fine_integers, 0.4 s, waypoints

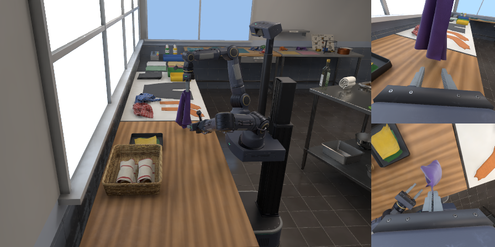R 439 -160 311, 0 0 -100, -30 -95 0, 2. L 413 -49 95, 33 -87 -37, -93 -36 1, 43. Base. Camera 616 1813 905, -8 -92 -39, -100 8 2
43876,-16001,31130,-31053,4742,8,226,41292,-4897,9477,17954,-12280,12120,4276,0,0,0

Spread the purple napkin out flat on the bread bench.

46170,-15420,31236,-30898,5899,-21,436,41687,-5303,9224,18946,-11386,12779,4276,1,4,0
